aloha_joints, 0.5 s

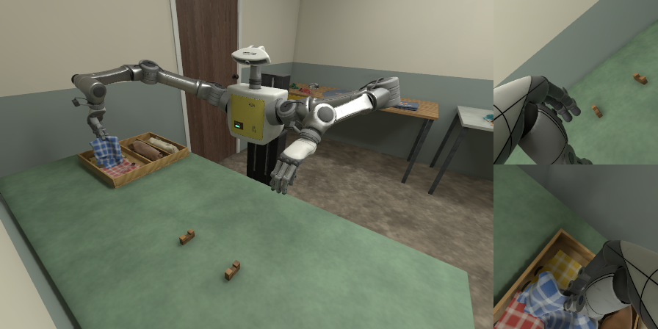R joints 99 74 -102 66 -82 87 -82, 665 -463 972, 0 37 -93, 0 -93 -37, 0, tips 17 43 136, 25 55 136, 8 58 137, -11 51 131. L joints 51 116 -54 134 67 -36 54, 543 442 1023, 20 -2 -98, -97 9 -20, 64, tips 12 -11 134, 25 -91 135, 7 -91 135, -12 -91 131. Torso joints 604. Base. Camera 1074 667 1410, -72 -49 -50, -58 81 3
[0.891, 2.018, -0.948, 2.339, 1.161, -0.623, 0.940, 0.62, 0.012, -0.011, 0.134, 0.025, -0.091, 0.135, 0.007, -0.091, 0.135, -0.012, -0.091, 0.131, 1.726, 1.298, -1.782, 1.154, -1.427, 1.523, -1.431, 0.00, 0.017, 0.043, 0.136, 0.025, 0.055, 0.136, 0.008, 0.058, 0.137, -0.011, 0.051, 0.131, 0.604, 0.000, 0.000, 0.000]

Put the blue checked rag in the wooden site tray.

[0.891, 2.017, -0.948, 2.339, 1.161, -0.623, 0.940, 0.62, 0.012, -0.010, 0.134, 0.025, -0.091, 0.135, 0.007, -0.090, 0.135, -0.012, -0.091, 0.131, 1.730, 1.297, -1.780, 1.155, -1.426, 1.529, -1.431, 0.00, 0.022, 0.079, 0.119, 0.020, 0.035, 0.127, 0.006, 0.045, 0.130, -0.011, 0.052, 0.131, 0.604, 0.000, 0.000, 0.000]
